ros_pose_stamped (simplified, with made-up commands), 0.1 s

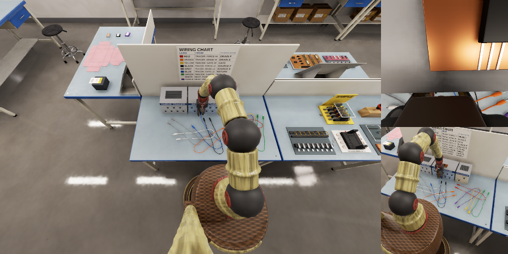R 697 98 50, 1 0 -100, 2 -100 0, 26. Base. Head 0 63. Camera 45 193 1084, 45 0 -90, 0 -100 0
pose: {position: {x: 0.6973, y: 0.0976, z: 0.0501}, orientation: {x: 1.000, y: 0.008, z: 0.004, w: 0.001}}
gripper: {position: 0.0261}
base: {forward: 0.0000, left: 0.0000, turn_left: 0.000}
head: {pan: -0.002, tilt: 1.103}

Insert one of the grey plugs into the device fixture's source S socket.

pose: {position: {x: 0.6918, y: 0.0976, z: 0.0600}, orientation: {x: 1.000, y: 0.008, z: 0.004, w: 0.001}}
base: {forward: -0.0001, left: 0.0000, turn_left: 0.000}
